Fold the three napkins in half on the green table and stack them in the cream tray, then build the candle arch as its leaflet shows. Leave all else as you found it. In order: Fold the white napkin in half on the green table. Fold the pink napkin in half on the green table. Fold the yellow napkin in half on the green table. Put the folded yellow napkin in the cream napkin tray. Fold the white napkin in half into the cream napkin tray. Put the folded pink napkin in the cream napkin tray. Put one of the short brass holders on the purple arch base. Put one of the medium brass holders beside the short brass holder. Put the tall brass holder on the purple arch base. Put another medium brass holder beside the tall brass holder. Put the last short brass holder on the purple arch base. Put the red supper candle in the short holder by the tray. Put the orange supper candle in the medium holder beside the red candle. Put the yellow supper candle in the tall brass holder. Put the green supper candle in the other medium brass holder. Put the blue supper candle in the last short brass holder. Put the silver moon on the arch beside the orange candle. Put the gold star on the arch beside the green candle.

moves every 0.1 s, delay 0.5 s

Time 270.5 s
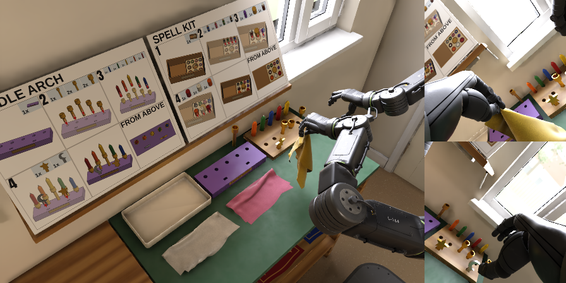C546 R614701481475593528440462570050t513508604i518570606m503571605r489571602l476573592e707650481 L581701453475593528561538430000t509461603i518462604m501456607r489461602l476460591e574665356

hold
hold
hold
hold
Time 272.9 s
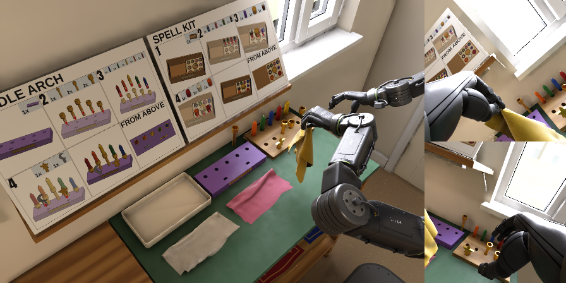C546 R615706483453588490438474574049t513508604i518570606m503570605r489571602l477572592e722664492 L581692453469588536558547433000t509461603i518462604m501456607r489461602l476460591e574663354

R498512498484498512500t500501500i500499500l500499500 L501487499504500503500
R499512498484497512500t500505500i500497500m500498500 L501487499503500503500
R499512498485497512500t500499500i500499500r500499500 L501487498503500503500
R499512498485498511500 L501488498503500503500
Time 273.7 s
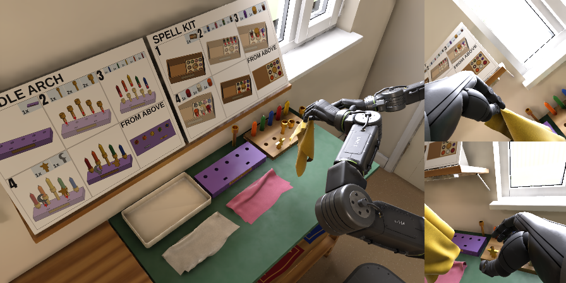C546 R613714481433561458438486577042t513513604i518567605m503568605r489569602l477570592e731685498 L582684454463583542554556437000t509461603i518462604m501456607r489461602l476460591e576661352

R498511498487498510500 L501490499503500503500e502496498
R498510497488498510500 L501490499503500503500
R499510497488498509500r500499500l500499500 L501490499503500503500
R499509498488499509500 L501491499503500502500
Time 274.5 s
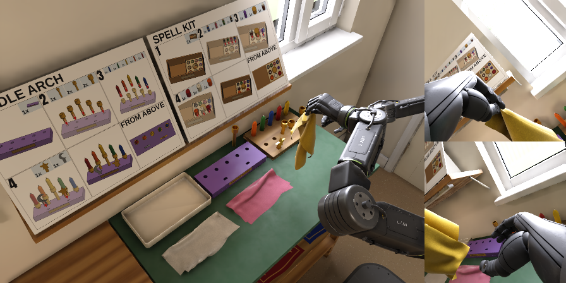C546 R611720479425530441437495577042t513512604i518566605m503567605r489567602l477569592e733704498 L582677453459578548550563441000t509461603i518462604m501456607r489461602l476460591e576659351

R500503499
L501498499
hold
hold
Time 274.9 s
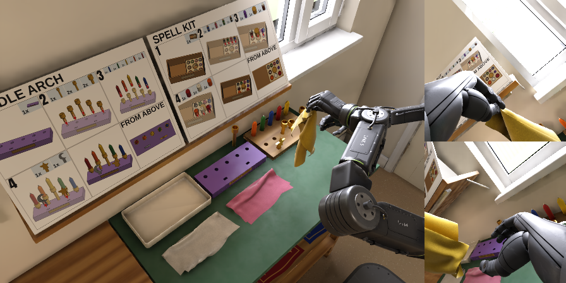C546 R610723479424514436435500576041t513513604i518566605m503566605r489567602l477568592e733718495 L582674453457575550549566443000t509461603i518462604m501456607r489461602l476460591e577659350

hold
hold
hold
hold
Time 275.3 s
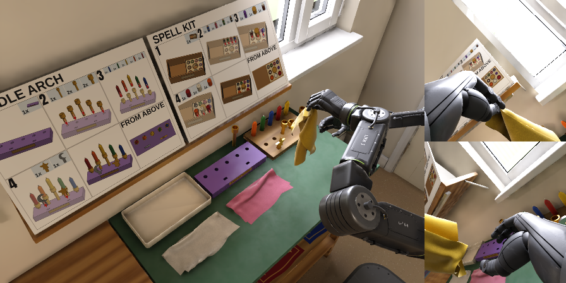C546 R610724479424509435435500576040t513513604i518566605m503566605r489567602l477568592e733721494 L582673453457575551548567443000t509461603i518462604m501456607r489461602l476460591e577659350

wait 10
R498502494
R495505489499500501500r500499500
R492508484t500505500i500497500m500498500l500499500
R490509481498500502500t500502500i500498500r500498500l500500499
R489510480t500506500i500497500l500499500
R489510479498500502500t499500500i500499500e485522490
R489511479499500502500l500498500
R489510480499500502500t500498500m500499500r500499500
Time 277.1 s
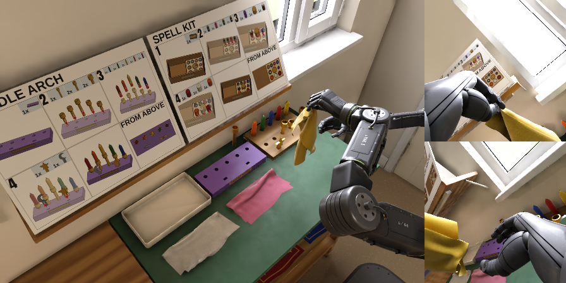C546 R610724477424509435435500576040t513513604i518566605m503566605r489566602l477568592e732723494 L582673453457575551548567443000t509461603i518462604m501456607r489461602l476460591e577659350

R490509481499500502500
R491508483
R495505489499500501500
hold
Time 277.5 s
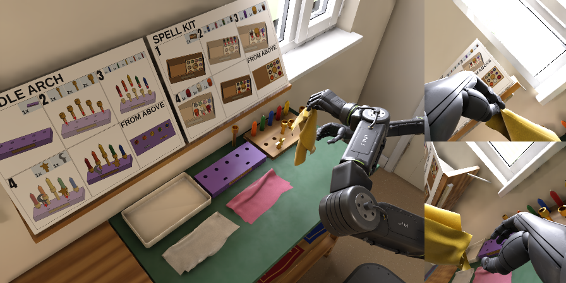C546 R606728471424506435435500576033t513517604i518563605m503564605r489565602l477567592e728731491 L582673453457575551548567443000t509461603i518462604m501456607r489461602l476460591e577659350

R500501497
hold
hold
R501499500
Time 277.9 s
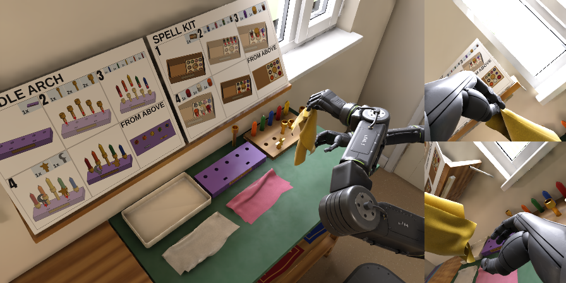C546 R602731465424504435435500576035t513515604i518563605m503563605r489564602l477565592e724737487 L582673453457575551548567443000t509461603i518462604m501456607r489461602l476460591e577659350

R499500498
R495501495500502501500
R491502491500504501500
R488503489500506501500
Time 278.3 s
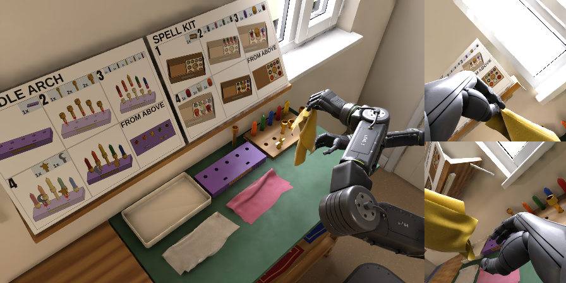C546 R601732463424503435435500576035t513515604i518563605m503563605r489564602l477565592e723739486 L582673453457575551548567443000t509461603i518462604m501456607r489461602l476460591e577659350

R487504487499507501500
R486504487499507501500
R485504486499507501500
R484504486499508501500e479521476
R483503485499508501500
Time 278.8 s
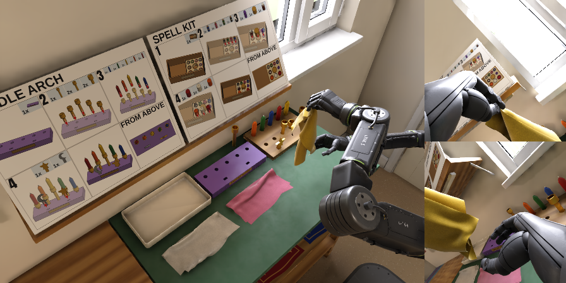C546 R599732462423503437437500577035t513515604i518563605m503563605r489564602l477565592e720743483 L582673453457575551548567443000t509461603i518462604m501456607r489461602l476460591e577659350

R482502485499507501500
R482501486500506501500
R482501487500506501500
R483500488500505500500
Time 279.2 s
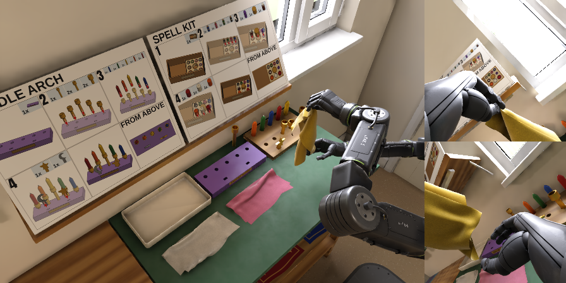C546 R595734458418502442442500582035t513515604i518563605m503563605r489564602l477565592e716749477 L582673453457575551548567443000t509461603i518462604m501456607r489461602l476460591e577659350

R484499489500505500500
R485498490500504500500
R486498490500504500500e482503485
R489498492500503500500e486502489
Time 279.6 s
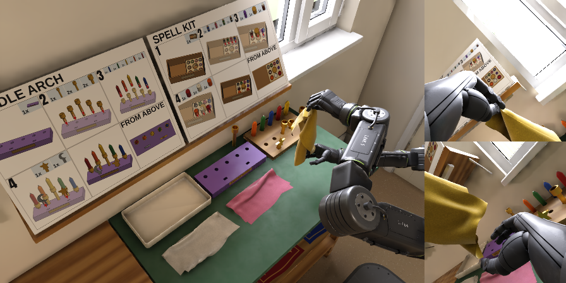C546 R588735454414500449449500586035t513515604i518563605m503563605r489564602l477565592e709755469 L581673453457575551548567443000t509461603i518462604m501456607r489461602l476460591e577659350

R494499495e491501493
Re496500497
hold
hold
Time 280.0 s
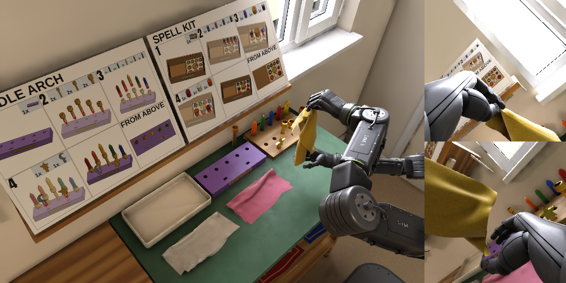C546 R582735451411500454454500589035t513515604i518563605m503563605r489564602l477565592e702758463 L581673453457575551548567443000t509461603i518462604m501456607r489461602l476460591e577659350

hold
hold
hold
hold
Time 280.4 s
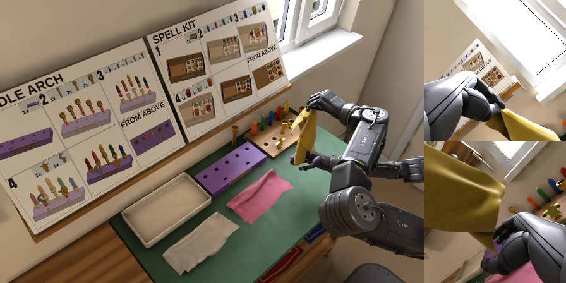C546 R579734449410500456456500590035t513515604i518563605m503563605r489564602l477565592e698759460 L581673453457575551548567443000t509461603i518462604m501456607r489461602l476460591e577659350

R502500500
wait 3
R501498500t500502500i500497500m500498500r500497500l500498500
R501497500t500507499i500496499r500494500l500495500
R500496500500501501500t500502500i500498500m500498500r500498500l500498500
R500496499t500504500i500496500m500495500r500495500l500495500
R500496499m500495500r500495500l500495500
Rt500503500i500496500m500495500r500494500
R501497500t500504500i500496500m500495500r500494500l500495500
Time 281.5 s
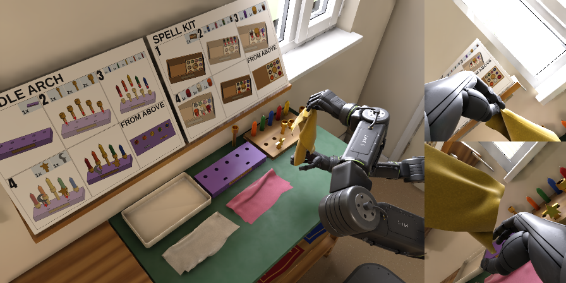C546 R579734449410500456456500590031t513518604i518561605m503561605r489561602l477563592e698758460 L581673453457575551548567443000t509461603i518462604m501456607r489461602l476460591e577659350

Ri500496500m500495500r500494500l500495500
Rt500504500i500496500m500495500r500494500l500495500
Rt500504500i500496500m500495500r500494500l500495500
Rt500504500i500496500m500495500r500494500l500495500
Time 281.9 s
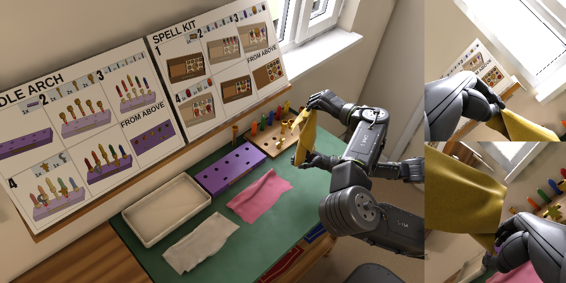C546 R579733448410500457457500590022t513521604i518557605m503556605r489555602l477557592e698759459 L581673453457575551548567443000t509461603i518462604m501456607r489461602l476460591e577659350

Rt500504500i500496500m500494500r500494500l500495500
Rt500504500i500495500m500494500r500494500l500495500
Rt500504500i500495500m500494500r500494499l500495500
Rt500504500i500495500m500494500l500495500
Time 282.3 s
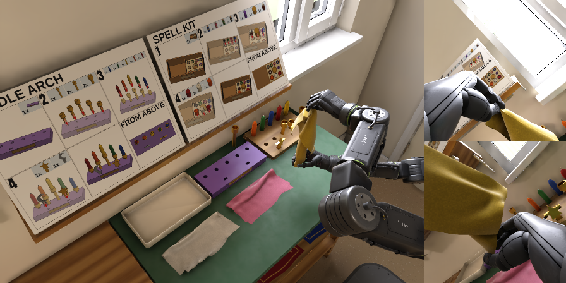C546 R579733449410500457457500590014t513525604i518552605m503551605r489549602l477552592e698759459 L581673453457575551548567443000t509461603i518462604m501456607r489461602l476460591e577659350

Rt499504500i500495500m500495500l500495500
Rt499505500i500495499
Rt500506500i500494498
Rt500507499i500494498
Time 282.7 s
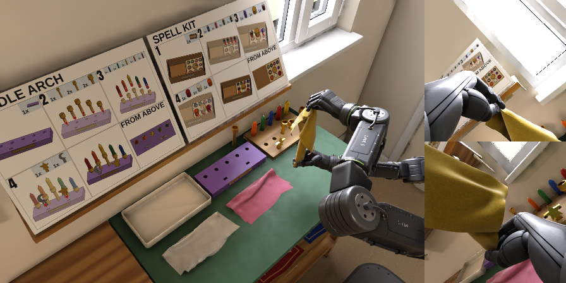C546 R579733449410500457457500590003t513530604i518547605m503544606r489541603l477546592e698759459 L581673453457575551548567443000t509461603i518462604m501456607r489461602l476460591e577659350

Rt502520492i499489496m501493496
Rt505535481i497481491m502488493
Rt507543470i495475486m503485490
Rt507542471
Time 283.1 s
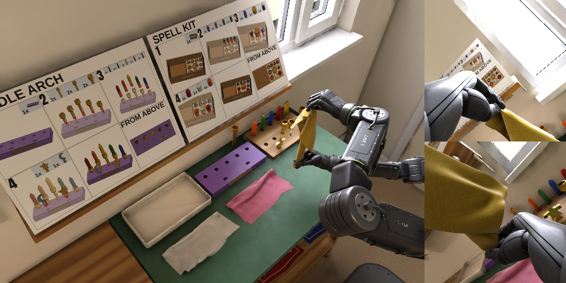C546 R579733449410500457457500590000t513531606i518543606m503540607r489538602l476540592e698759459 L581673453457575551548567443000t509461603i518462604m501456607r489461602l476460591e577659350

hold
hold
hold
hold
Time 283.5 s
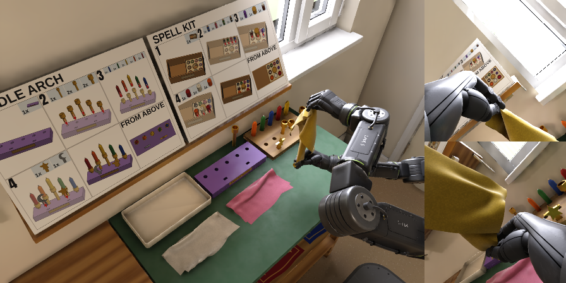C546 R579733449410500457457500590000t512535605i519542606m503540606r489538602l476540592e698759459 L581673453457575551548567443000t509461603i518462604m501456607r489461602l476460591e577659350

hold
hold
hold
hold
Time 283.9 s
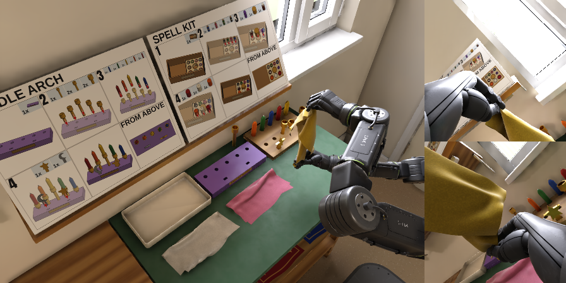C546 R579733449410500457457500590000t512535604i519542606m503539606r489538602l476540592e698759459 L581673453457575551548567443000t509461603i518462604m501456607r489461602l476460591e577659350

hold
hold
hold
R506497504500499500500 L497501496501502497500
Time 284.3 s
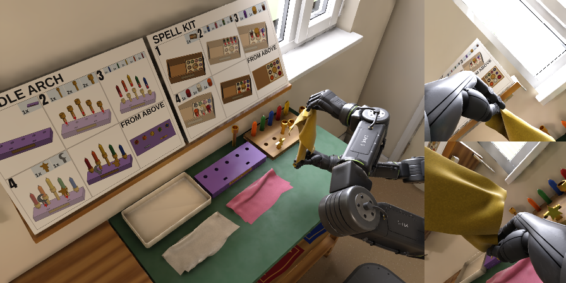C546 R579733449410500457457500590000t512536604i519542606m503539606r489538602l476540592e698759459 L581673453457575551548567443000t509461603i518462604m501456607r489461602l476460591e577659350

R510495508500498499500 L492504493501504494500
R513493512500497499500 L488506489501505491500
R514492513500496499500e513487526 L487506488501506490500
R514492514500496500500e514486526 L486506488501506490500
R515492514500496500500e514486525 L486506488501506490500i496521487
R515492515500496500500 L486507487501506489500
R516491515500495499500 L486507487501506489500
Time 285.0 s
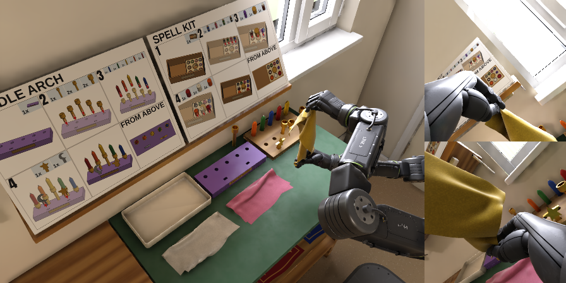C546 R580732450410500456456500590000t512536604i519542606m503540606r489538602l476540592e700757462 L580674452461576552550565443000t509461603i518462604m501456607r489461602l476460591e575662346

R516491516501495499500 L485507487501507489500
R516491516501495499500 L485508487501507489500
R517491516501496499500 L486508488501507488500
R517491517500495499500 L488509489502506487500m504518490
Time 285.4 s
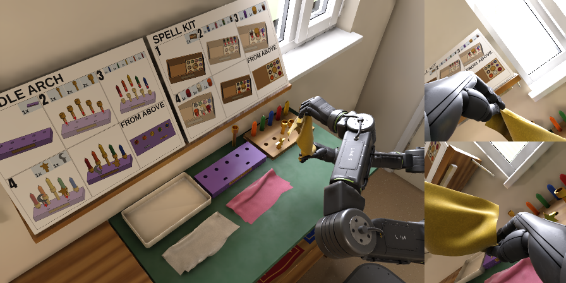C546 R584730454412501453453500588000t512536604i519542606m503540606r489538602l476540592e703754469 L576676449472579555552560440000t509461603i518462604m501456607r489461602l476460591e574667340

R517489516500495500500 L491510492502506487500
R516487516500495500500 L494510494503505486500
R515484514501496500500 L495511496503505486500
R513481512501496499500 L496512497503505485500
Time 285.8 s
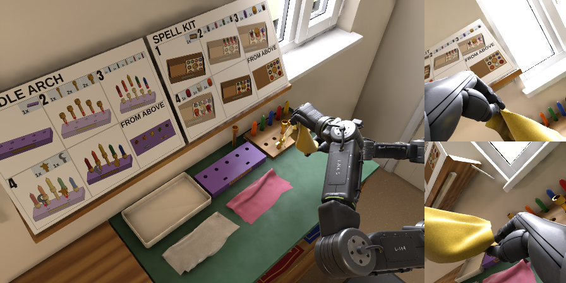C546 R589728459415502448448500585000t512536604i519542606m503540606r489538602l476540592e709749477 L571679445487581557555554436000t509461603i518462604m501456607r489461602l476460591e574673332

R511478510501496499500 L496512497504505485500
R509474508501497499500 L496512497504506485500
R508473507501497499500e506466518 L496512496504506485500
R508471506501497499500e505464517 L496513496503506484500
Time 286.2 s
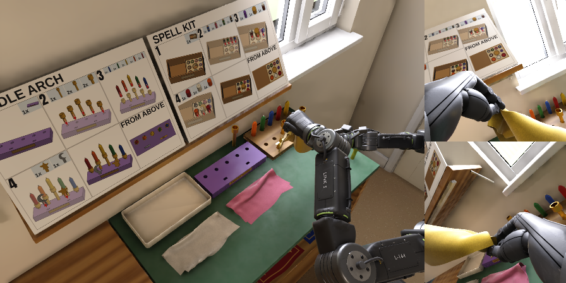C546 R594724464417503444444501583000t512536604i519542606m503540606r489538602l476540592e715742483 L567683442503580560558547434000t508461602i518462604m501455608r489461602l476460591e574678327

R508471506501497499500e505464515 L496513497503505484500
R508471506501497498500 L496513497503505484500
R507471505502497498500 L496513497504505485500
R506471505501497499500 L496513497504505485500
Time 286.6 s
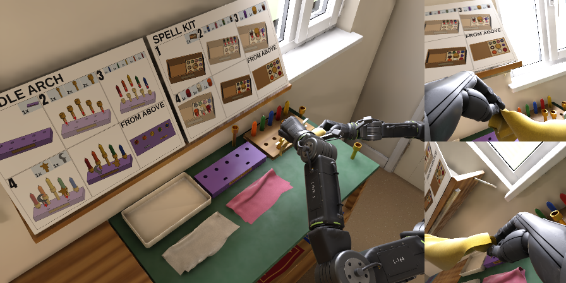C546 R598717468420505440440500580000t512536604i519542606m503540606r489538602l476540592e719731491 L566687441523575562562538431000t508461602i518462604m501455608r489461602l476460591e574683324

R505471503501497499500 L498513498504505485500
R503472502501498499500 L499514499504504485500
R501473499 L502515501504503485500
R499473498501499499500 L504516503505502485500
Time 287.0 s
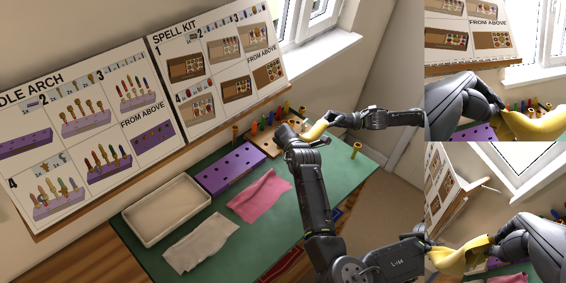C546 R600708470422506438438501578000t512536604i519542606m503540606r489538602l476540592e721722494 L565691440538568563563530429000t508461602i518462604m501455608r489461602l476460591e574685323

R498474496501499499500 L506517505505502486500
R497474496 L507517505505502486500
R497475496501500499500 L507516505505502487500
R497475495e493478501 L507516505504501487500
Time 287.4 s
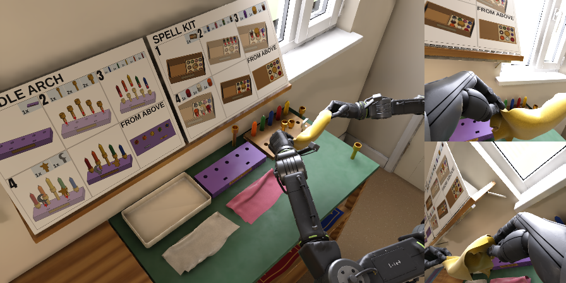C546 R602699471424508435435501576000t512536604i519542606m503540606r489538602l476540592e722711497 L564696439553557563564522426000t508461602i518462604m501455609r489461602l476460591e574688323

R497476495501500499500 L507516505504501487500
R497477496 L507515505504501487500
R497478496502500500500 L507514505504501488500i496521487
R497479496 L506514505504501488500e499520506
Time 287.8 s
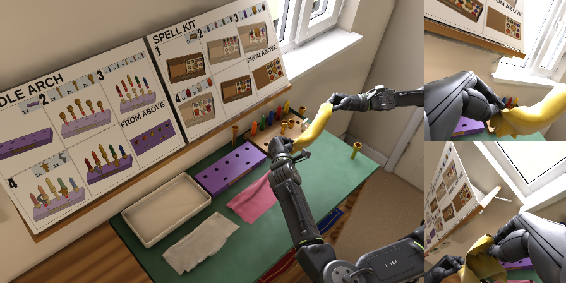C546 R601691471425510435435501576000t512536604i519542606m503540606r489538602l476540592e720704498 L566701441563544564565516426000t508461602i518462604m501454609r489461602l476460591e573692323

R497479496501500499500 L507514505504502489500e499524506
R497479496 L507514504504502489500e500526505
R498479496 L507513504504501489500e500525507
R498481496501500500500 L506512504504501490500e501526507
